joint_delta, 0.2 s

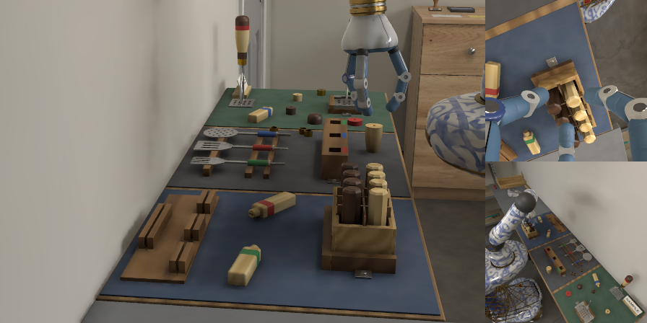R joints 33 40 82 123 -39 57 -59, 344 214 202, -10 11 -99, -63 76 15, 42, tips 0 -29 147, 25 15 147, -25 15 146. Torso joints 576. Base. Camera 411 1467 512, 11 -94 -32, -99 -12 0

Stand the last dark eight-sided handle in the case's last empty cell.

R504499503503503504497501t500500500i500500499m500500500 B500500500
